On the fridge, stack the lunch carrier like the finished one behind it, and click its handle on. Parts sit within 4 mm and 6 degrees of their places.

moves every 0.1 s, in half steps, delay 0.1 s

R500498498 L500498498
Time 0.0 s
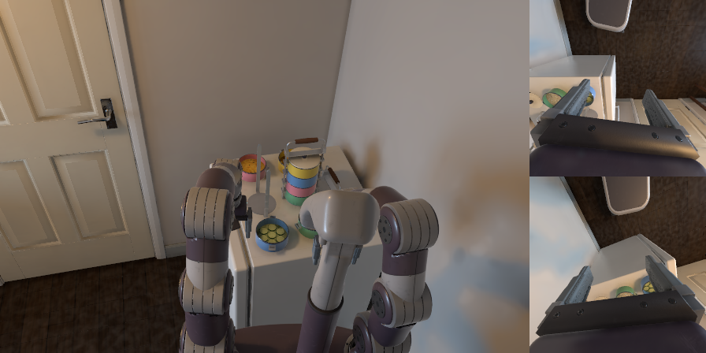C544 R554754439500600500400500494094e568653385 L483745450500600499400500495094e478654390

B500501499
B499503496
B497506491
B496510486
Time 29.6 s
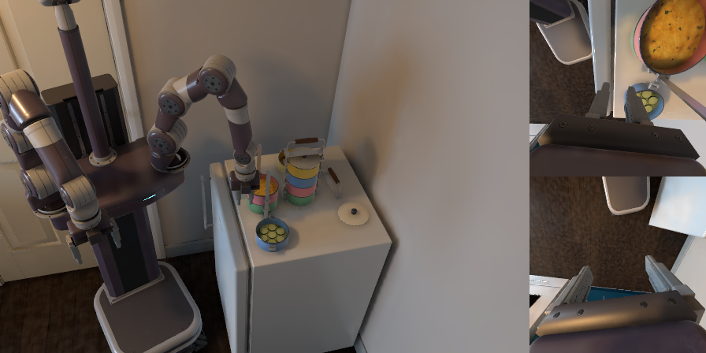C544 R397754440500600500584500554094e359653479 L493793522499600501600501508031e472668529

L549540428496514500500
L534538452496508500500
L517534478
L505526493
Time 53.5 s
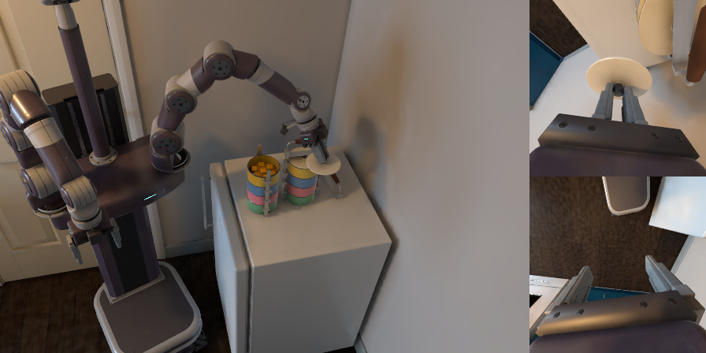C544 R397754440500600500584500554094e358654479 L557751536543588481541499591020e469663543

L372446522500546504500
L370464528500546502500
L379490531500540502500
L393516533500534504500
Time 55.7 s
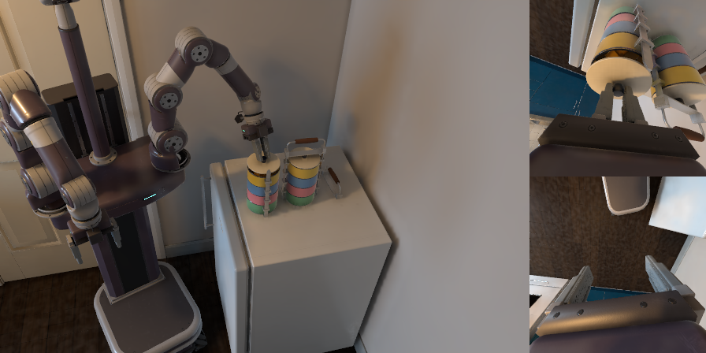C544 R397754440500600500584500554094e358654479 L507763549524589461584501554020e453659552

L500524502
L500522502
L498514500
L498508500
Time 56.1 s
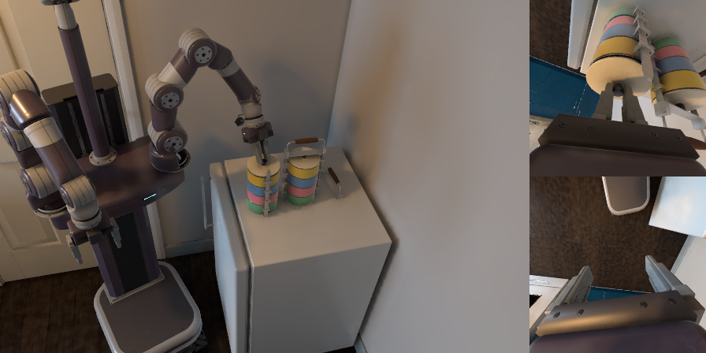C544 R397754440500600500584500554094e358654479 L508767549524589461584501554020e456661553

hold
hold
hold
L498504500502500500522
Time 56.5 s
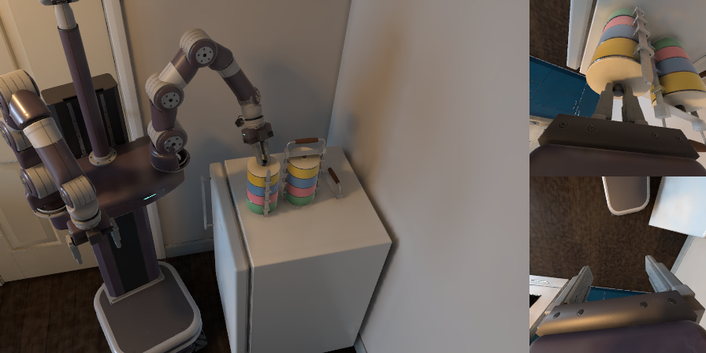C544 R397754440500600500584500554094e358654479 L508768550525588460584501554020e457662554

hold
hold
hold
L498492498
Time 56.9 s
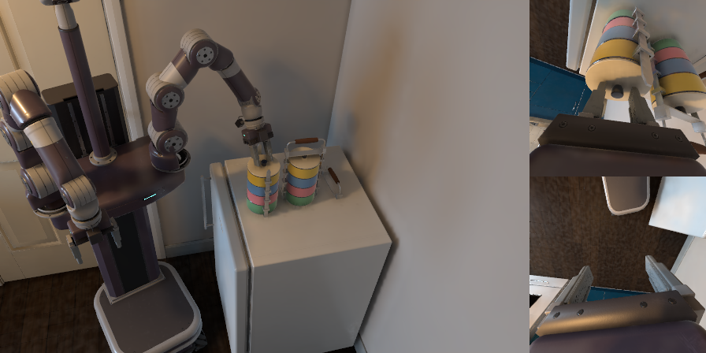C544 R397754440500600500584500554094e358654479 L508769550525589461584501554042e457662553

L498474500
L498452502
L504440515
L514436530500500498505
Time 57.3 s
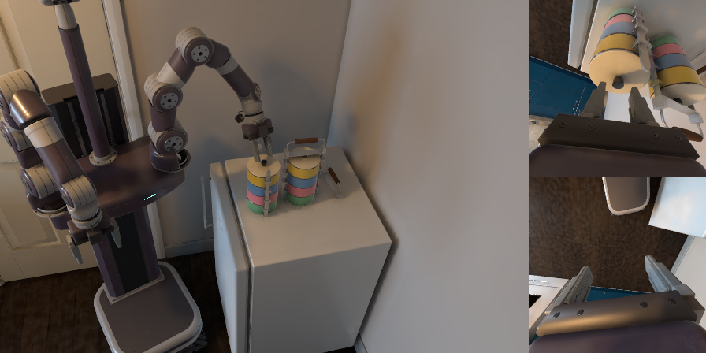C544 R397754440500600500584500554094e358654479 L508762550525589461584500554042e454660552

L529450556502500498500
L547468578504500499500
L565488595504500497500
L576508598507500495500
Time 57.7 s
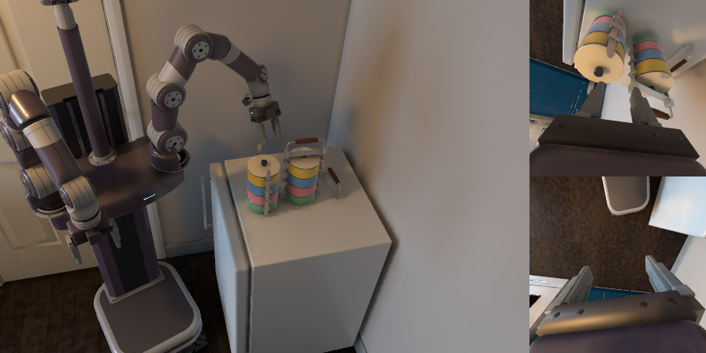C544 R397754440500600500584500554094e358654479 L516753563526589463584498554047e454658554

L585526593507502493500
L591538580509504491500
L596548568509506491500
L600556555509508491500
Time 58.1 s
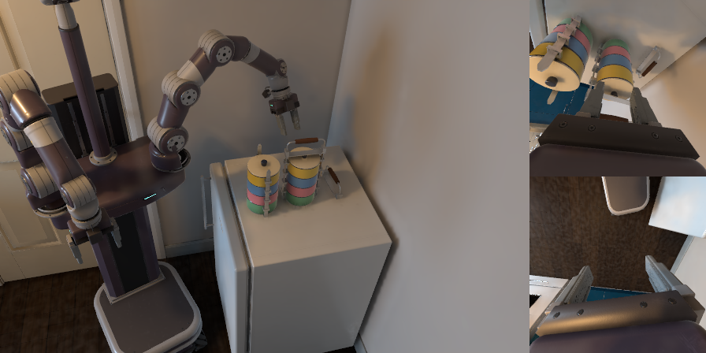C544 R397754440500600500584500554094e358654479 L534759582528590466585492551047e468668566

L602564537509510491500
L602572521509510491500
L600578502509510491500
L595580484509512491500
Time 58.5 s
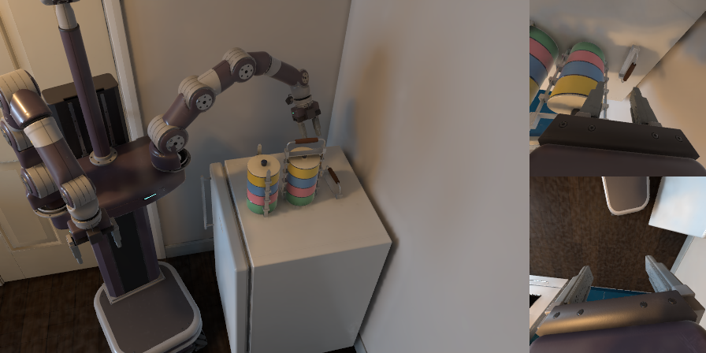C544 R397754440500600500584500554094e358654479 L556773589530590469589486544047e484687574

L585584464509512491500
L573586451511514493500
L551578444510512497500
L531564447508510499500
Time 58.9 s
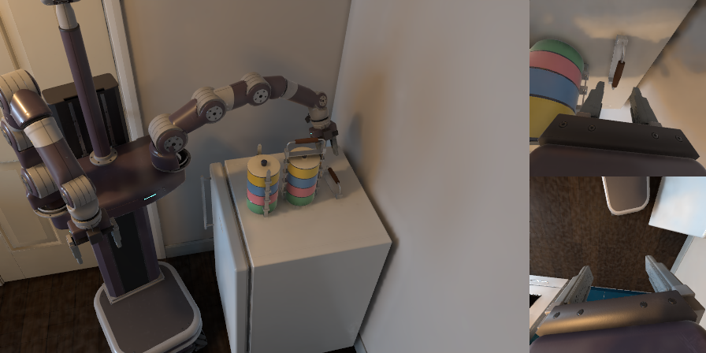C544 R397754440500600500584500554094e358654479 L573791581529591472592481533047e497707572

L515548464
L506536483502502500500
L503518494
hold
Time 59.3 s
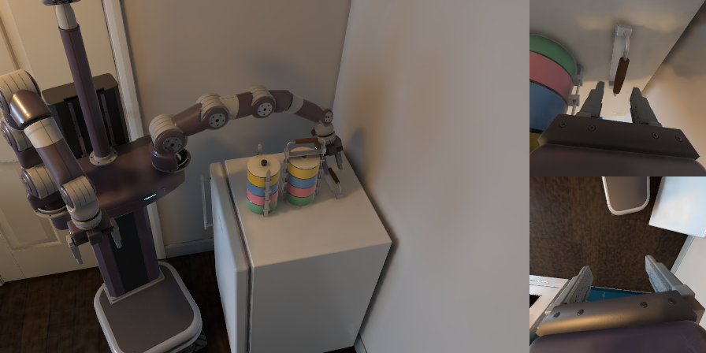C544 R397754440500600500584500554094e358654479 L576801575528592473594481530047e502716568

L498496500500500498500
hold
hold
L502514500
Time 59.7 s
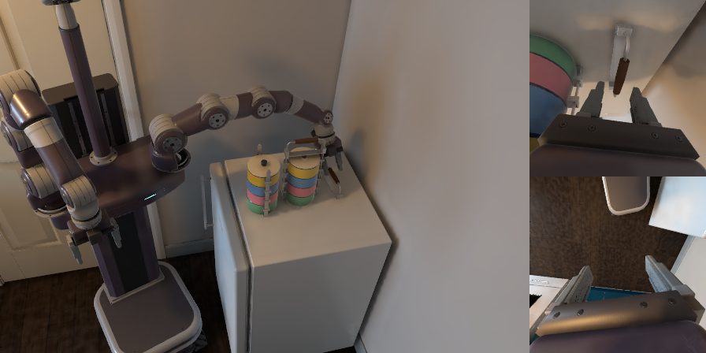C544 R397754440500600500584500554094e358654479 L576801575528592473593480530047e502717568

L506532501500500498500
L508540501
L508536503
L506532503
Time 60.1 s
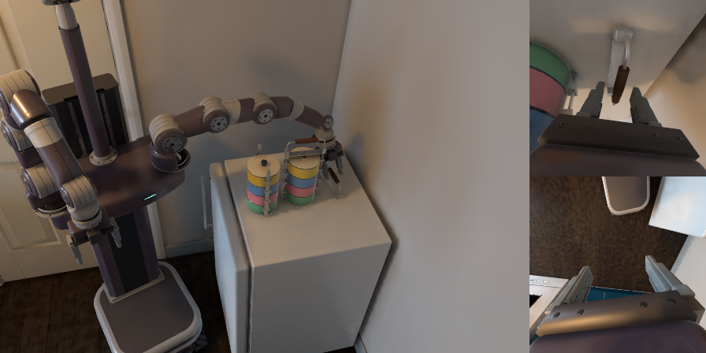C544 R397754440500600500584500554094e358654479 L578807575529592473593479529047e503723568

L502524500
L500512500
hold
hold
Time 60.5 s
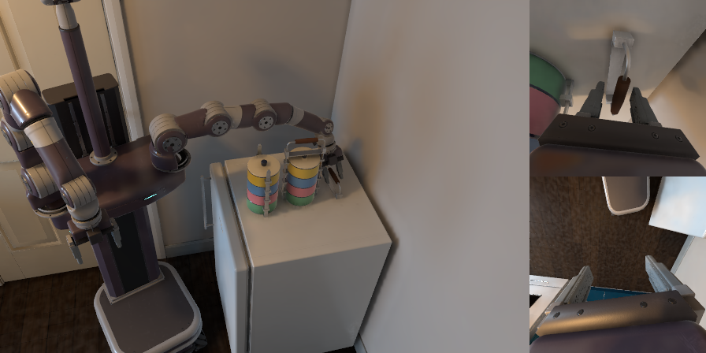C544 R397754440500600500584500554094e358654479 L579812575529592473593479529047e503730568

L498498500500500500460
L498498500500500500460
L496498500500500500460
hold
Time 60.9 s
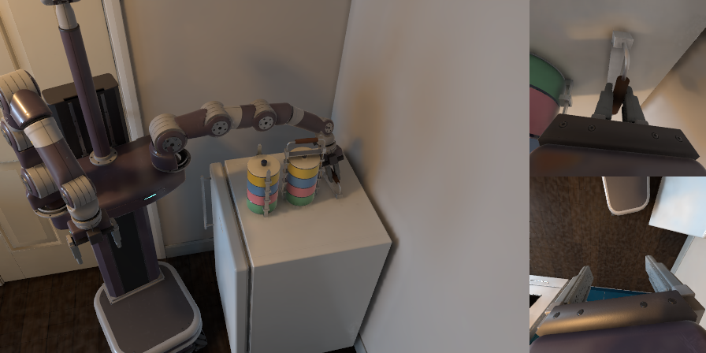C544 R397754440500600500584500554094e358654479 L579812576529592473593479530020e503730568

hold
L498500500
hold
hold
hold
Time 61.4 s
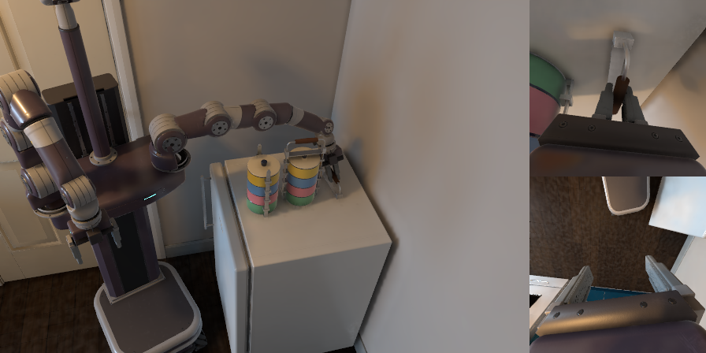C544 R397754440500600500584500554094e358654479 L579812575529592473593479530020e503730568

L496480501
L493458507
L479438526
L462428546
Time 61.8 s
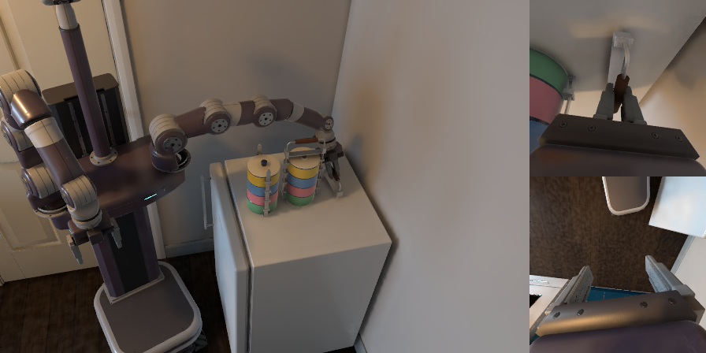C544 R397754440500600500584500554094e358654479 L578807577529592473593479530018e503726569

L442420561500502500500
L429418568
L419418567500502500500
L412420558
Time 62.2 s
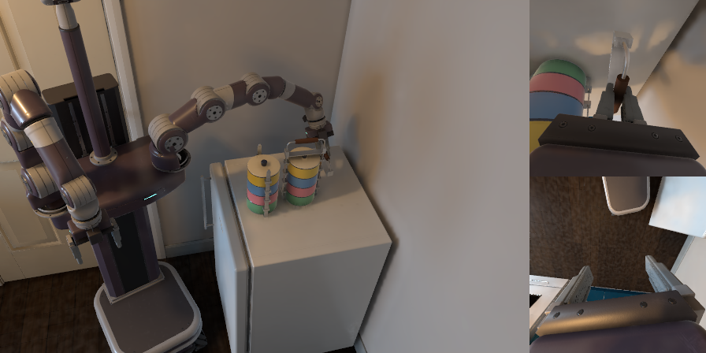C544 R397754440500600500584500554094e358654479 L566791590529592473593479529018e496709575

L406420547502504502500
L401418534
L399416520
L399418502500504504500
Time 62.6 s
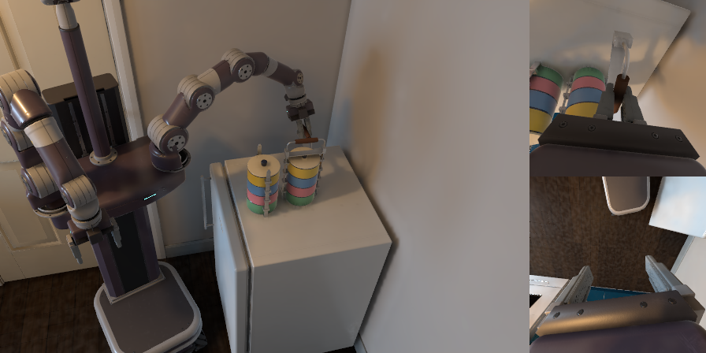C544 R397754440500600500584500554094e358654479 L547774599529592474594478528018e483689578

L400418481
L404422462500504504500
L411426439
L419434419498504504500
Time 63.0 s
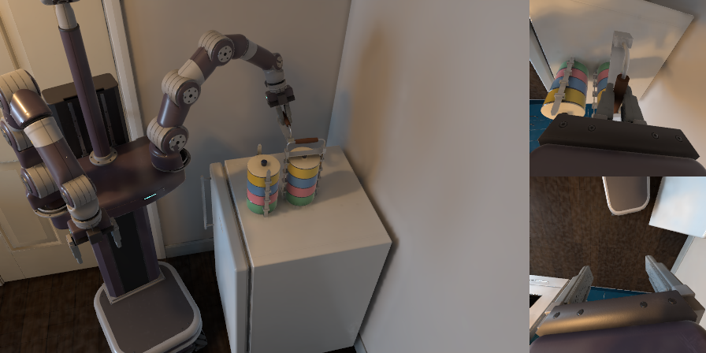C544 R397754440500600499584500554094e358654479 L526758595528592474594479526018e467672572

L431442403498504504500
L443450392498504504500
L456460382498504504500
Re500502500 L469472377498504504500e448466435
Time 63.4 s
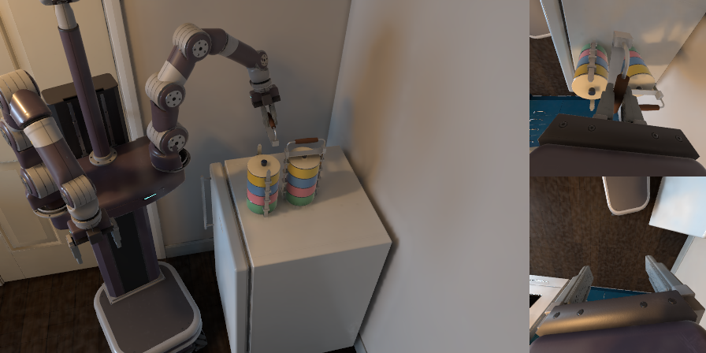C544 R397754440500600499584500554094e358654479 L513747574526593473595481524018e452659556

Re500504500 L480484385e462472451
L488494400498502502500
L496504431
L499514462
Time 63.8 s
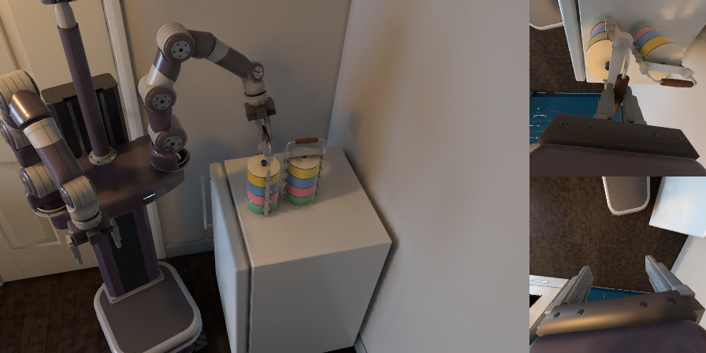C544 R397754440500600500584500554094e358654479 L509744552524593473596482523018e442653545

L500516484
L499514496
L498508500
L498506500
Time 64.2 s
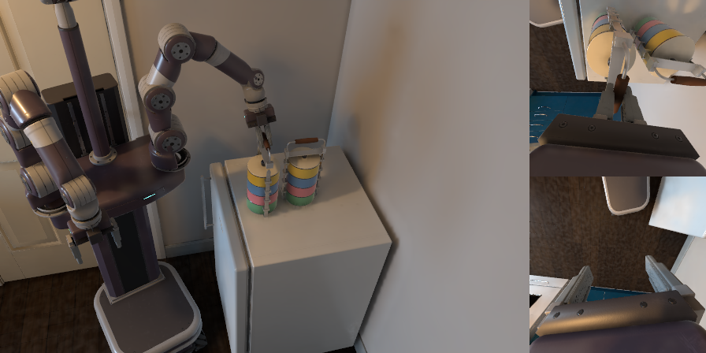C544 R397754440500600500584500554094e358654480 L509748549524593472596483523018e443654544

hold
hold
L498500500
hold
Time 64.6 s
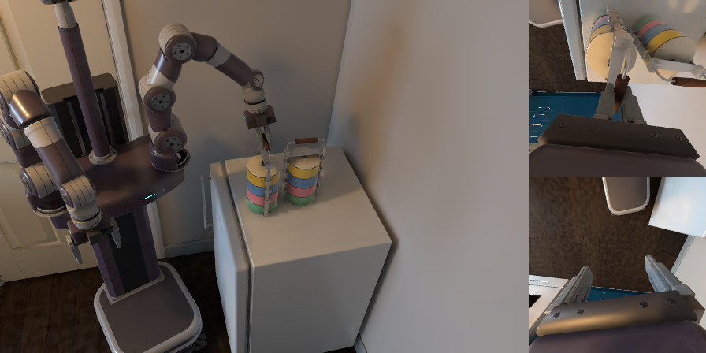C544 R397754440500600500584500554094e358654480 L509749549524593472596483523018e443654545

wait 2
L498500500
L496502501
L496506501
L498508500
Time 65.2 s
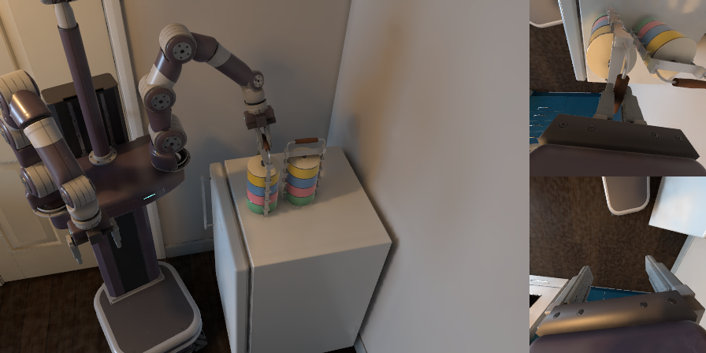C544 R397754440500600500584500554094e358654480 L509749549524593472596483523018e444654545

L498512500
L498514500
L498510500
hold
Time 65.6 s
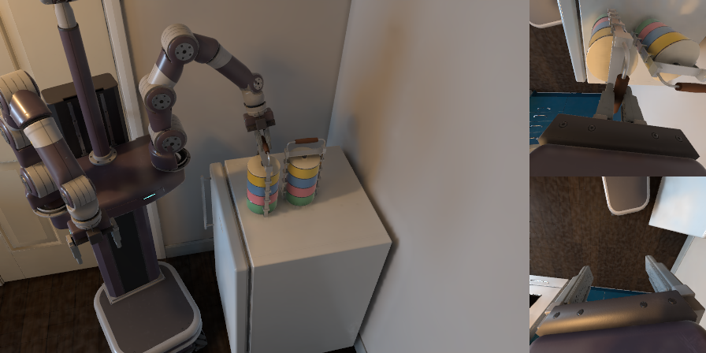C544 R397754440500600500584500554094e358654480 L508752549524593472596483523018e445655545

hold
hold
L498506500
L500516500
L500518500
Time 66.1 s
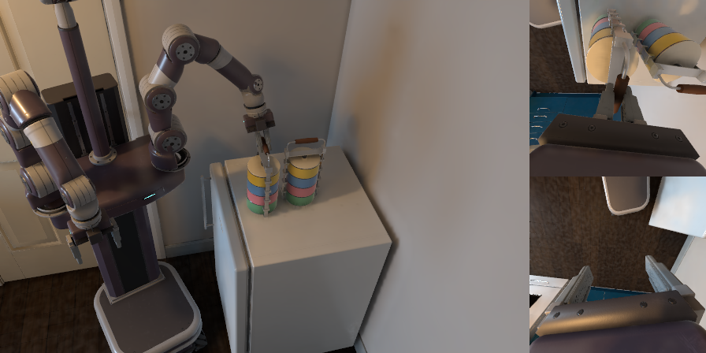C544 R397754440500600500584500554094e358654480 L508754549524593472596483523018e446655546

L500514498
L498514498
L500520498
L500524496
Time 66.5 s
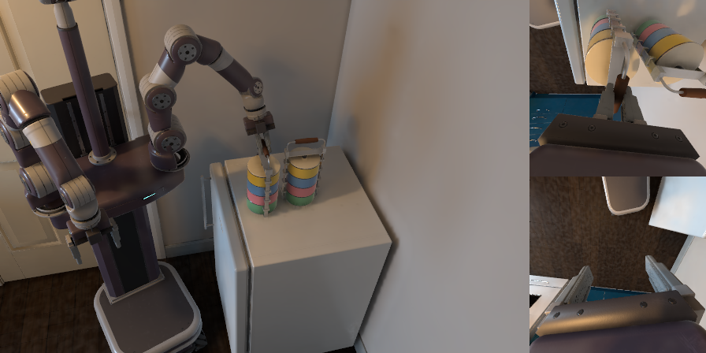C544 R396754440500600500584500554094e358654479 L509756549524593472596482523018e447656546

L500528496
hold
hold
hold
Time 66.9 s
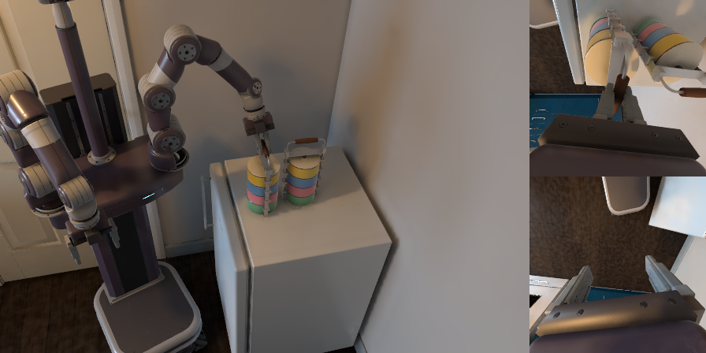C544 R396754440500600500584500554094e358654479 L509756549525593472595481523018e448656546

L500516498
L498504500
L498498500
L498492500
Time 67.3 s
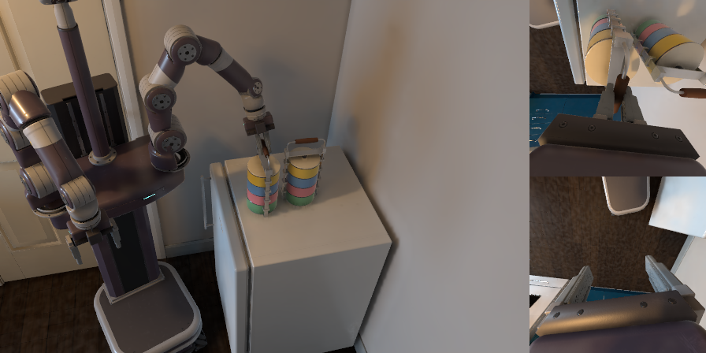C544 R397754440500600500584500554094e358654480 L509756549524593472596482523018e447656546

hold
hold
hold
L498494500
L498498500500500500529
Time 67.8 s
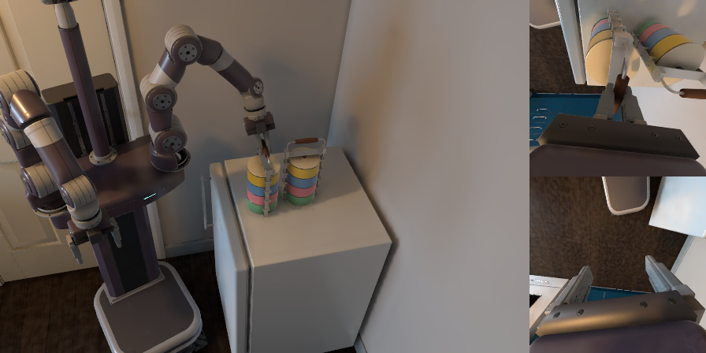C544 R397754440500600500584500554094e358654480 L509756549524593472596483523018e447656546

hold
hold
hold
L496494500
L494472499
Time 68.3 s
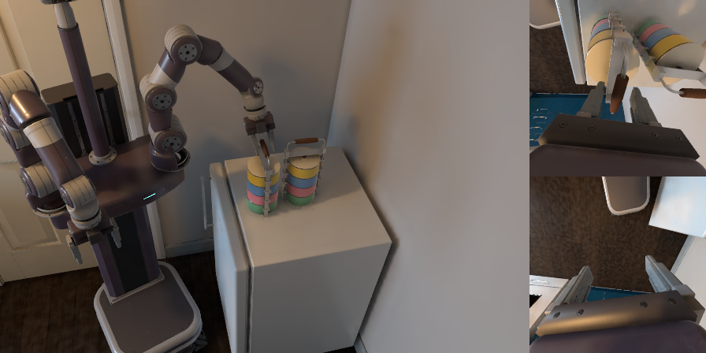C544 R397754440500600500584500554094e358654480 L509756549524593472596483523047e447656546

L491444495
L488424486
L487414474
L496420449
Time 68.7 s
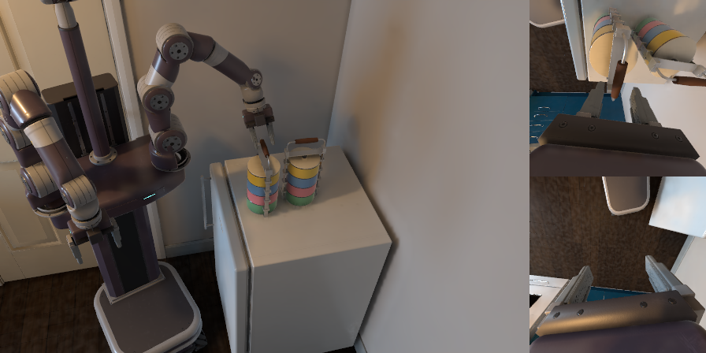C544 R397754440500600500584500554094e358654480 L507746548524593472596482523047e440653543

L505438426
L509464427
L507484442
L504496470
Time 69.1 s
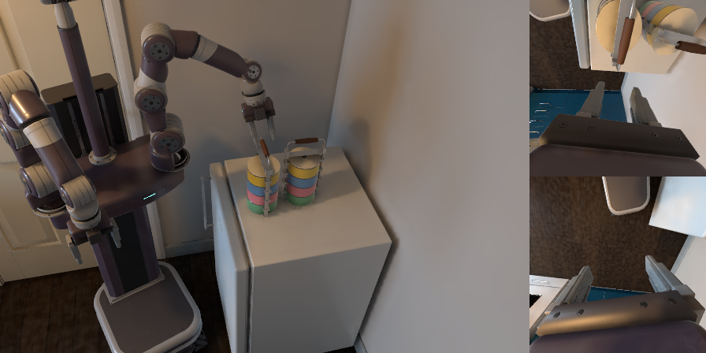C544 R397754440500600500584500554094e358654480 L507732535524593473596482523047e432651539

L501500490
hold
hold
hold
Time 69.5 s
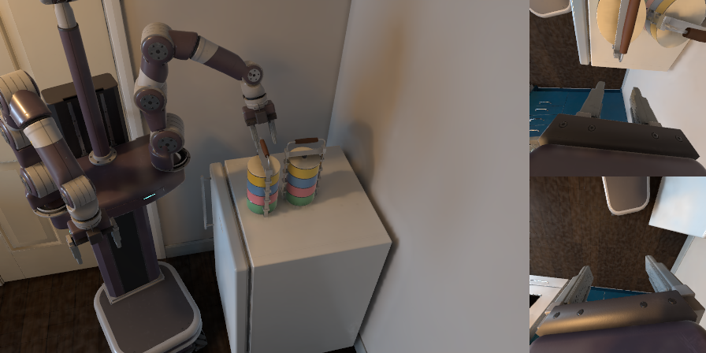C544 R397754440500600500584500554094e358654480 L508732531523593472596483523047e432651539

hold
hold
hold
hold
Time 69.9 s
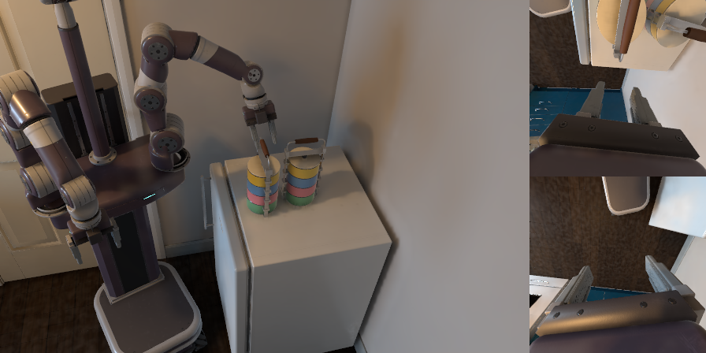C544 R397754440500600500584500554094e358654480 L508732531523593472596483523047e432651539

hold
hold
hold
hold
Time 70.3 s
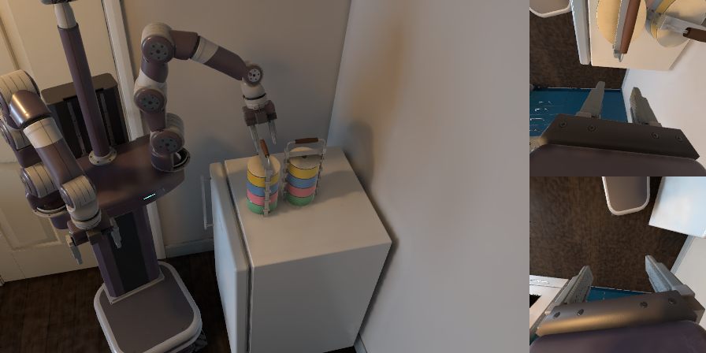C544 R397754440500600500584500554094e358654480 L508732531523593472596483523047e432651539

done
